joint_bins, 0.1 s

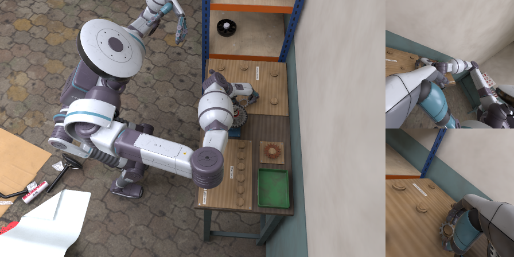R joints 134 19 -104 118 43 -74 92, 680 158 840, 17 3 -98, 94 30 17, 46, tips 21 25 153, 33 91 155, 9 91 154. L joints 34 54 59 142 141 -88 73, 296 269 1151, -40 -86 -32, -92 35 20, 119, tips 21 14 152, 30 -130 154, 6 -130 154. Torso joints 279. Base. Camera 604 -827 2341, -9 47 -88, 99 14 -2

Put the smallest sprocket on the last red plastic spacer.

128 128 128 128 128 128 128 98 128 128 128 128 128 128 128 128 128 128 128 128 128 128 128 128 255 128 128 128 128 128 128 128 128 128 128 128 128 128
